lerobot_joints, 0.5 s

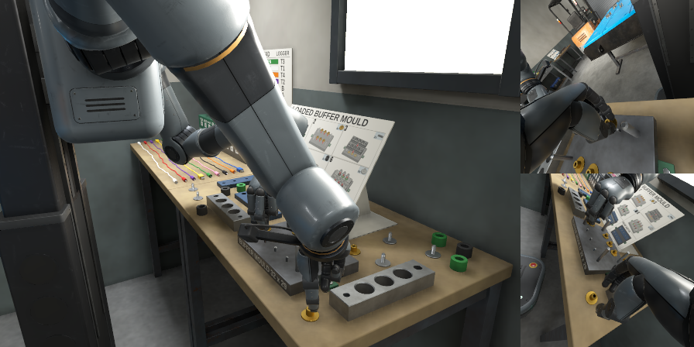R joints 17 107 -64 136 106 -9 -48, 335 -294 53, 2 3 -100, 52 85 4, 32, tips 17 22 123, 26 71 124, 6 71 124, -13 40 66. L joints 15 15 -46 118 60 -97 -60, 310 -63 76, -2 -4 -100, 64 77 -4, 4, tips 17 -36 123, 24 -56 124, 6 -58 124, -13 -42 57. Torso joints 710. Base. Camera 135 -749 409, 23 92 -30, 97 -25 -3
{"right_j1.pos": 17.3, "right_j2.pos": 107.0, "right_j3.pos": -64.2, "right_j4.pos": 136.0, "right_j5.pos": 105.6, "right_j6.pos": -9.3, "right_j7.pos": -47.6, "right_grip.pos": 34, "right_thumb_x.pos": 16.8, "right_thumb_y.pos": 22.1, "right_thumb_z.pos": 123.4, "right_index_x.pos": 25.7, "right_index_y.pos": 70.9, "right_index_z.pos": 124.4, "right_middle_x.pos": 5.6, "right_middle_y.pos": 71.2, "right_middle_z.pos": 124.4, "right_ring_x.pos": -13.1, "right_ring_y.pos": 40.2, "right_ring_z.pos": 66.2, "left_j1.pos": 14.9, "left_j2.pos": 15.1, "left_j3.pos": -46.5, "left_j4.pos": 117.7, "left_j5.pos": 59.9, "left_j6.pos": -96.9, "left_j7.pos": -60.1, "left_grip.pos": 5, "left_thumb_x.pos": 16.9, "left_thumb_y.pos": -36.1, "left_thumb_z.pos": 123.1, "left_index_x.pos": 24.3, "left_index_y.pos": -55.8, "left_index_z.pos": 124.3, "left_middle_x.pos": 5.6, "left_middle_y.pos": -58.2, "left_middle_z.pos": 124.4, "left_ring_x.pos": -13.5, "left_ring_y.pos": -42.0, "left_ring_z.pos": 56.9, "t1.pos": 709.9, "forward.pos": 0.0, "left.pos": 0.0, "turn_left.pos": 0.0}

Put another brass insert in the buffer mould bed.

{"right_j1.pos": 16.4, "right_j2.pos": 105.4, "right_j3.pos": -64.1, "right_j4.pos": 134.2, "right_j5.pos": 110.2, "right_j6.pos": -10.4, "right_j7.pos": -54.2, "right_grip.pos": 34, "right_thumb_x.pos": 16.7, "right_thumb_y.pos": 22.0, "right_thumb_z.pos": 123.6, "right_index_x.pos": 25.6, "right_index_y.pos": 71.4, "right_index_z.pos": 124.4, "right_middle_x.pos": 5.6, "right_middle_y.pos": 71.4, "right_middle_z.pos": 124.5, "right_ring_x.pos": -13.4, "right_ring_y.pos": 40.8, "right_ring_z.pos": 65.6, "left_j1.pos": 14.6, "left_j2.pos": 15.3, "left_j3.pos": -47.2, "left_j4.pos": 115.5, "left_j5.pos": 59.4, "left_j6.pos": -94.9, "left_j7.pos": -62.2, "left_grip.pos": 0, "left_thumb_x.pos": 17.8, "left_thumb_y.pos": -46.3, "left_thumb_z.pos": 119.9, "left_index_x.pos": 24.0, "left_index_y.pos": -52.6, "left_index_z.pos": 123.0, "left_middle_x.pos": 5.6, "left_middle_y.pos": -52.2, "left_middle_z.pos": 121.7, "left_ring_x.pos": -13.3, "left_ring_y.pos": -41.7, "left_ring_z.pos": 57.1, "t1.pos": 709.9, "forward.pos": 0.0, "left.pos": 0.0, "turn_left.pos": 0.0}
